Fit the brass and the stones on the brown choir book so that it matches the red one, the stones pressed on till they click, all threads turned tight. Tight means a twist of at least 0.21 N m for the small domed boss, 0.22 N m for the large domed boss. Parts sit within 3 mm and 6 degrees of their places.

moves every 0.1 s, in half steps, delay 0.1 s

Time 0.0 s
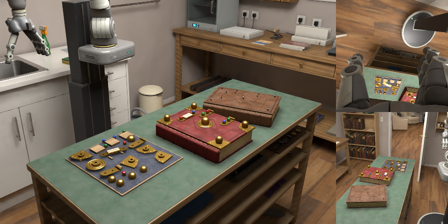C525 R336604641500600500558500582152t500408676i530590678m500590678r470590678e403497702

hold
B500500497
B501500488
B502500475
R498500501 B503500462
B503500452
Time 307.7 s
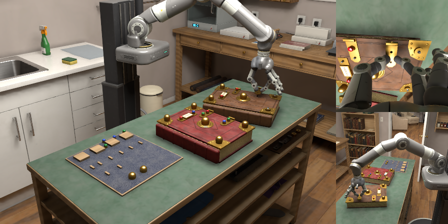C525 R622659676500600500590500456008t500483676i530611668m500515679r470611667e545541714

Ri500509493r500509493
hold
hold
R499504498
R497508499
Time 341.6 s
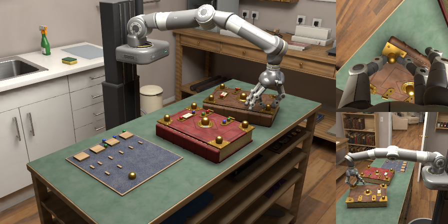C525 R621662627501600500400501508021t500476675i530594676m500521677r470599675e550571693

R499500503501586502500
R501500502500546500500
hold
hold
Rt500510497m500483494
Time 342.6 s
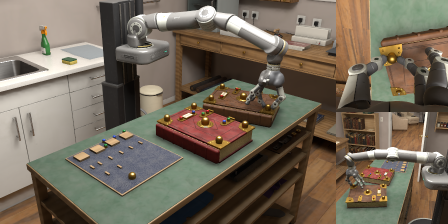C525 R621662628500600499422501563026t500474675i530594676m500524678r470599675e551572695

Ri500502499r500502499
Rt500498500i500512494m500502500r500511494
R500500500500496500500t500498500i500520489m500502500r500518489
R500500500500464500500t500498500r500516488
R500500500500422500500i500514491m500502500r500510492
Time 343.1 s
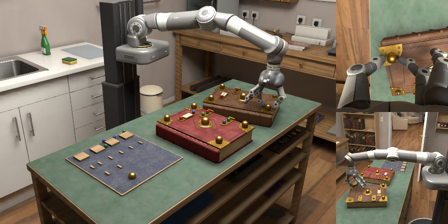C525 R621662628500600500419500559033t500471675i530609669m500527678r470612667e551572695

R497498499500400500500i500511492r500507495
R497498499500396500500i500509493
R500500500500396500500i500506495
R503500501500394500500r500507494
R500498500500394500500
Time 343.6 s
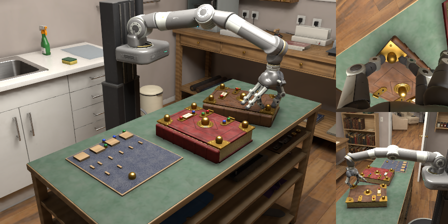C525 R621662628500600500405500469035t500470675i530623658m500529678r470619662e549570692

R498498501500396500500t500499500i500501499
R498500501500396500500
R499500498500396500500
R502500499500396500500
R500498500500396500500
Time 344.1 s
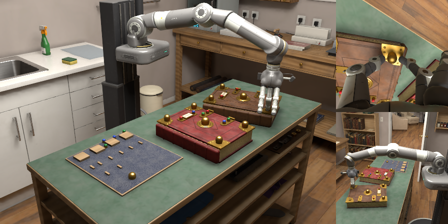C525 R621662628501600500476500403036t500469675i530624657m500529678r470624657e547567689

R500500500500396500500
R500500500501396502500
R500500500501396502500
R500500500502396499500
R498500501500398500500
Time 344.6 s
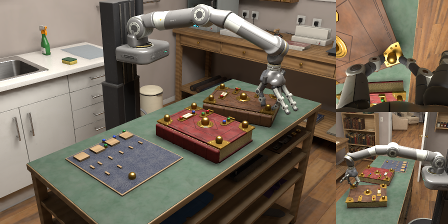C525 R622662628500600500569500427036t500469675i530625657m500529678r470625657e545567685

R498500501500400500500e499500496
R501500502500402500500
R503500501500400500500
R499498498500400500500
R499500498500402500500
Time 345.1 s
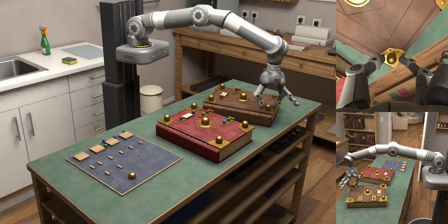C525 R621662628500600500599500515036t500469675i530625657m500529678r470625657e544567683

R500500500500402500500
R500500500500400500500
R498498501500420500500
R498500501500460500500
R500500500
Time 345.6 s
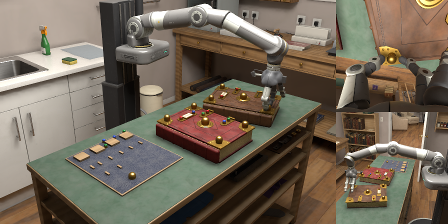C525 R621662628500600500555500583036t500469675i530625657m500529678r470625657e542566680

hold
hold
Rt500504500m500496500
hold
Rm500496500
Rt500504500m500496500
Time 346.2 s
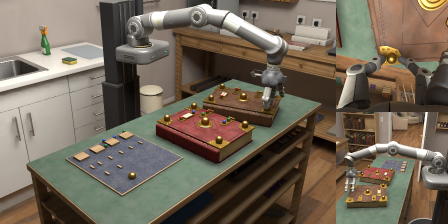C525 R621662628500600500554500584031t500471675i530625657m500526678r470625657e541566680

Rt500502500i500499501m500496499
Ri500501500m500499500
Rt500502499i500499501m500496499
Rt500508498i500495504m500488496r500496503
Rt500513496i500492507m500480493r500492506
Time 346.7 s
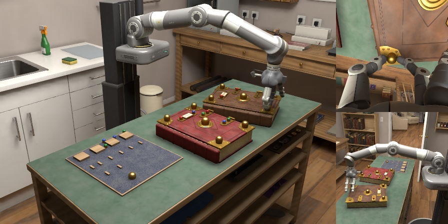C525 R621662628500600500555500584025t500474675i530625657m500523678r470625657e541566680

Rt500513496i500492507m500481493r500492506
R500498500500504500500t500514496i500494505m500480493r500492506
R500498500500514500500i500494504r500492506
R500498500500536500500i500495504r500492505
R500500500500570500500t500512496i500497502m500482493r500492505
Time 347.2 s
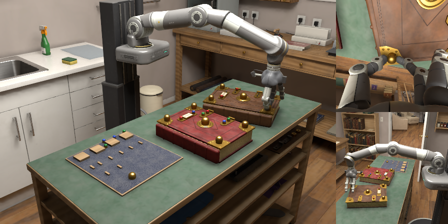C525 R621662628500600500558500581021t500476675i530611668m500521677r470613666e542566680

R500500500500596500500t500509497m500485495r500492505
R500500500500602500500t500507498m500488496r500492505
R500500500500602500500t500506498i500499501m500490497r500492505
R499500498500604500500t500505498i500498501m500491497r500493504
R499500498500604500500t500504498i500499501m500492497
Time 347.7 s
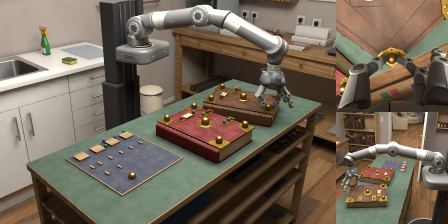C525 R621662628500600500599500511022t500476676i530608670m500521678r470601674e543567682

R497500499500604500500t500504499i500501499m500493498r500498500
R497500499500602500500t500505498
R497500499500602500500t500507498m500488496
R497500499500602500500t500508497m500487495r500499500
R497500499500604500500t500509497m500486495r500499501
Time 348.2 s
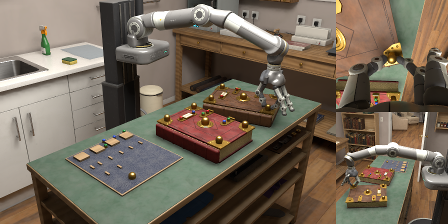C525 R621662628500600500564500423023t500475675i530604673m500522678r470597675e545567685

R496500501500604500500
R496500501500602500500t500509497m500485495r500499501
R496500501500602500500i500504497
R496500501500604500500
R496500501500604500500m500486495r500499500
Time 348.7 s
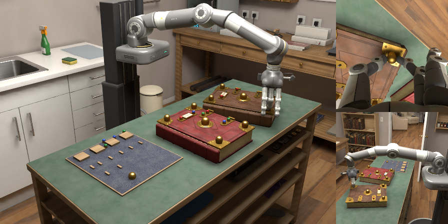C525 R621662628501600500471500404022t500476675i530603673m500521678r470595676e547568688

R496500501500604500500
R497500503500602500500
R499500503500602500500
R499500503500604500500
R499500503500604500500m500488496
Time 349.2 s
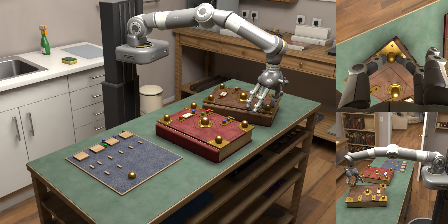C525 R621662628501600500404501472022t500475675i530602674m500521677r470594676e549569692

R499500503501602502500
R499500503500602500500t500509498
R499500503500584500500
R499500503500542500500
Rt500508497m500490496
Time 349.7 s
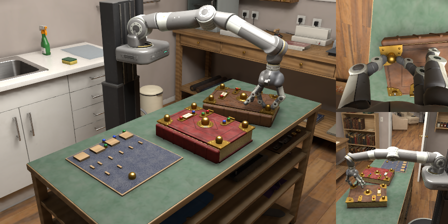C525 R621662628500600499420501560022t500475676i530602674m500520677r470594676e551572695

Rt500506498m500492498
Rt500505498m500494498r500501500
Rt500503499i500504498m500497499
Rt500501500i500501500m500499500r500499500
Rt500499500m500501500r500499500
Rt500498500m500503500
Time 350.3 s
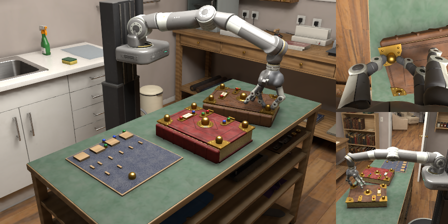C525 R621662628500600499423501564024t500474676i530603673m500521678r470595676e551572695

Rt500496500m500504500
Rt500496500i500506496m500505500r500507497
Rt500496500i500513492m500505500r500519490
Rt500498500i500517488r500520489
Ri500513491r500518488
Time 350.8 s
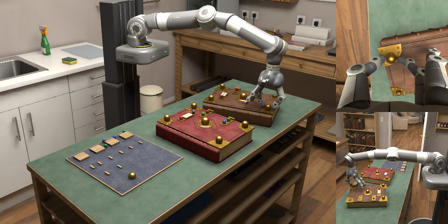C525 R621662628500600499423500564034t500469676i530603673m500526678r470602673e551572695

Ri500515488r500513490
R500500500500482500500t500501500r500509492
R500500500500442500500r500506495e501500496
R499498498500410500500i500505496
R499498498500400500500i500505496
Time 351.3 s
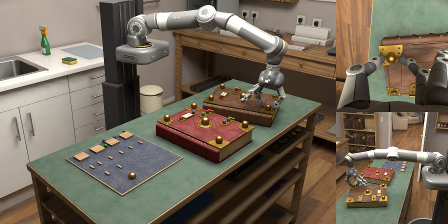C525 R621662628500600499412500547036t500469676i530619662m500528678r470623658e551572695

R499498498500400500500i500505496
R499500498500398500500
R500500500500396500500
R500498500500398500500
R500500500500398500500
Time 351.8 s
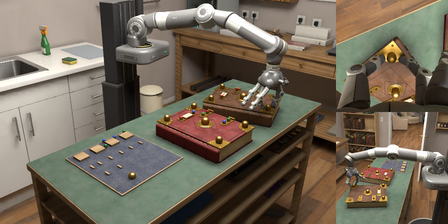C525 R621662628501600499412500453035t500469676i530624657m500528678r470624657e549569692

R500500500500400500500
R500500500501400502500
R500498500501400502500
R500500500502400499500
R500500500502400499500
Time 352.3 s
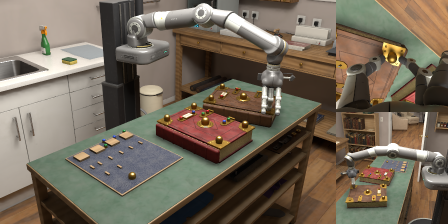C525 R621662628500600500489500401035t500469676i530625657m500528678r470624657e547568688

R500500500500400500500
R500500500500402500500
R501500502500402500500
R500500500500400500500
R500500500500400500500
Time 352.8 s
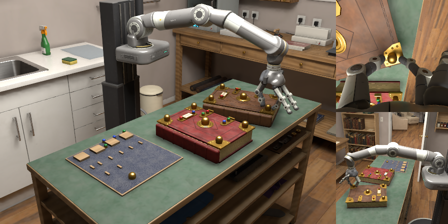C525 R621662628500600500575500433035t500469676i530625657m500528678r470624657e545567684

R500498500500400500500
R498498501500400500500
R500500500500400500500
R500500500500400500500
R500500500500400500500
